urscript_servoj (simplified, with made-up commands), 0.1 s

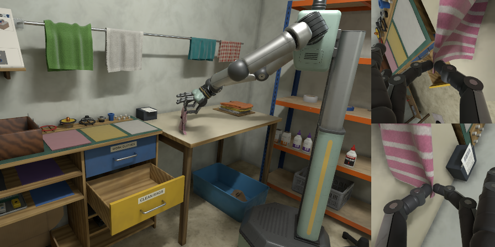R joints 40 7 -20 44 -26 -29 17, 802 -118 895, 65 32 -69, 63 28 72, 0, tips 0 -11 144, 23 88 141, 0 7 146, -23 84 142. L joints 53 23 -82 79 -25 -68 123, 686 118 916, 69 22 -69, -63 -30 -72, 0, tips 0 11 144, 23 -78 145, 0 -7 145, -23 -78 145. Torso joints 886. Base. Camera 84 1497 1286, 39 -88 -29, -91 -42 6
right: servoj([0.6913, 0.1177, -0.3415, 0.7677, -0.4528, -0.5031, 0.3037])
right: rq_move(255)
right: set_thumb([0.000, -0.011, 0.144])
right: set_index([0.023, 0.088, 0.141])
right: set_middle([0.000, 0.007, 0.146])
right: set_ring([-0.023, 0.084, 0.142])
left: servoj([0.9258, 0.3965, -1.4394, 1.3778, -0.4449, -1.1954, 2.1389])
left: rq_move(254)
left: set_thumb([0.000, 0.011, 0.144])
left: set_index([0.023, -0.078, 0.145])
left: set_middle([0.000, -0.007, 0.145])
left: set_ring([-0.023, -0.078, 0.145])
set_torso([0.886])
set_base([0.000, 0.000, 0.0000])

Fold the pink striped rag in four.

right: servoj([0.6921, 0.1156, -0.3484, 0.7440, -0.4449, -0.4945, 0.2947])
right: set_thumb([0.000, -0.007, 0.143])
right: set_index([0.023, 0.092, 0.138])
right: set_middle([0.000, 0.002, 0.144])
left: servoj([0.9157, 0.3915, -1.4398, 1.3738, -0.4435, -1.1968, 2.1383])
left: rq_move(255)
left: set_thumb([0.000, 0.004, 0.141])
left: set_middle([0.000, 0.005, 0.140])
left: set_ring([-0.023, -0.077, 0.145])
